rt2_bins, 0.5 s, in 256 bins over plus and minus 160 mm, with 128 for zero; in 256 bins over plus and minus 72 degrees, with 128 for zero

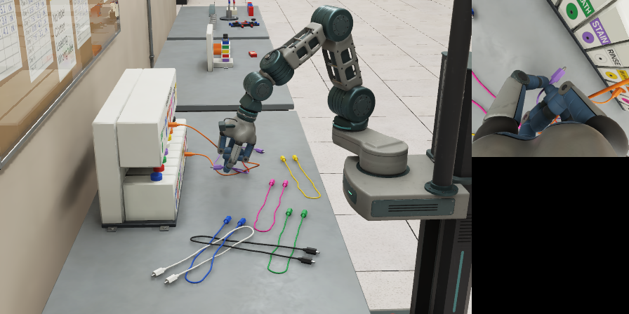R 529 -21 80, 35 1 -93, 3 -100 0, 0, tips 0 -17 155, -23 0 94, 0 -2 148, 14 0 121. Base. Camera 565 1698 789, -3 -93 -37, -100 4 -1

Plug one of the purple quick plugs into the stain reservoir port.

0 181 127 103 128 128 128 255 128 128 128 128 128 128 128 128 128 128 128 128 128 128 128
